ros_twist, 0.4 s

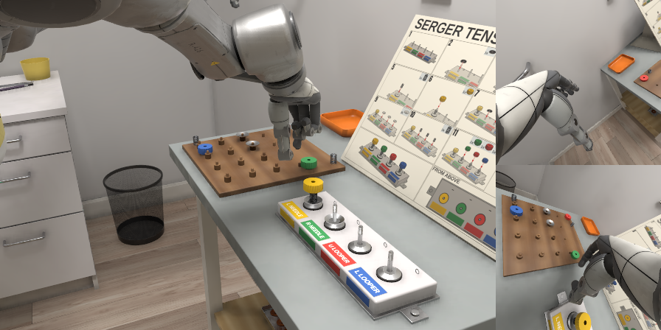R 621 -178 900, 5 -3 -100, 60 80 1, 19, tips 16 26 122, 17 75 123, 7 47 80, -11 43 71. L 584 338 1087, 0 0 -100, -100 0 0, 104, tips 9 10 133, 25 -112 135, 6 -113 135, -11 -113 131. Base. Camera 381 -900 1222, 20 89 -41, 97 -24 -4

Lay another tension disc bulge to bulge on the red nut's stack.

right_twist: {linear: {x: -0.023, y: 0.254, z: -0.039}, angular: {x: 0.03, y: 0.07, z: 0.07}}
right_gripper: {position: 0.019}
right_thumb: {thumb_x: 0.000, thumb_y: 0.000, thumb_z: 0.000}
right_index: {index_x: 0.000, index_y: 0.000, index_z: 0.000}
right_middle: {middle_x: 0.000, middle_y: 0.000, middle_z: 0.000}
right_ring: {ring_x: 0.000, ring_y: 0.000, ring_z: 0.000}
left_twist: {linear: {x: 0.000, y: 0.001, z: 0.000}, angular: {x: 0.00, y: 0.00, z: 0.00}}
left_gripper: {position: 0.104}
left_thumb: {thumb_x: 0.000, thumb_y: 0.000, thumb_z: 0.000}
left_index: {index_x: 0.000, index_y: 0.000, index_z: 0.000}
left_middle: {middle_x: 0.000, middle_y: 0.000, middle_z: 0.000}
left_ring: {ring_x: 0.000, ring_y: 0.000, ring_z: 0.000}
cmd_vel: {linear: {x: 0.000, y: 0.000}, angular: {z: 0.000}}
